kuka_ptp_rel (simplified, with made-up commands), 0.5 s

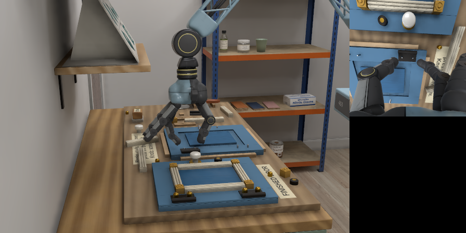R joints -3 33 7 105 5 43 -2, 697 123 78, -2 12 -99, 99 11 -1, 48, tips 0 -37 176, 30 125 157, 0 35 178, -30 125 157. Torso joints 529. Base. Camera 743 1292 507, 0 -95 -30, -100 1 -1

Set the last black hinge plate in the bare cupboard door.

PTP_REL {A1 6.94, A2 -3.33, A3 -2.22, A4 2.15, A5 -1.04, A6 1.92, A7 -5.63}
GRIP(48.2)
